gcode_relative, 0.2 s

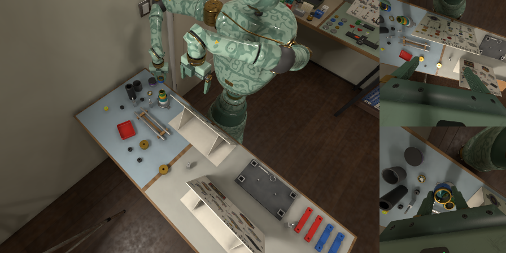R 355 -370 945, -1 1 -100, -66 75 1, 43. L 475 -3 1294, 0 0 -100, 0 100 0, 110. Base. Camera 924 343 1941, -38 -30 -87, -66 75 2

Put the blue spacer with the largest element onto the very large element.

T1 G91 G1 X27.4 Y27.7 Z2.2 A0.0 B0.0 C0.0 S37.2
